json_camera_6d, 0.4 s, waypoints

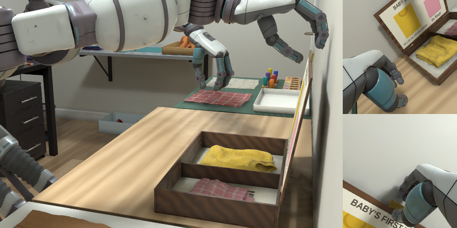R 291 -143 905, 61 79 2, 74 -55 -39, 32, tips 21 32 153, 30 84 154, 6 84 155. L 120 -93 1309, 0 96 26, -85 -14 51, 28, tips 22 -34 153, 30 -82 154, 5 -82 154. Base. Camera 438, 0 -96 -27
{"right": {"position": [0.291, -0.143, 0.905], "rotation": [0.294, -0.254, 0.922, 0.737, -0.553, -0.388], "gripper": 0.032, "thumb": [0.021, 0.032, 0.153], "index": [0.030, 0.084, 0.154], "middle": [0.006, 0.084, 0.155]}, "left": {"position": [0.120, -0.093, 1.309], "rotation": [-0.530, 0.223, -0.818, -0.848, -0.143, 0.511], "gripper": 0.028, "thumb": [0.022, -0.034, 0.153], "index": [0.030, -0.082, 0.154], "middle": [0.005, -0.082, 0.154]}, "base": [0.000, 0.000, 0.000]}

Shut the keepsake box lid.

{"right": {"position": [0.292, -0.138, 0.907], "rotation": [0.293, -0.254, 0.922, 0.737, -0.554, -0.387], "gripper": 0.032, "thumb": [0.021, 0.032, 0.153], "index": [0.029, 0.084, 0.155], "middle": [0.006, 0.084, 0.154]}, "left": {"position": [0.120, -0.093, 1.309], "rotation": [-0.530, 0.223, -0.818, -0.848, -0.143, 0.511], "gripper": 0.028, "thumb": [0.022, -0.034, 0.153], "index": [0.030, -0.082, 0.154], "middle": [0.005, -0.082, 0.154]}, "base": [0.000, 0.000, 0.000]}
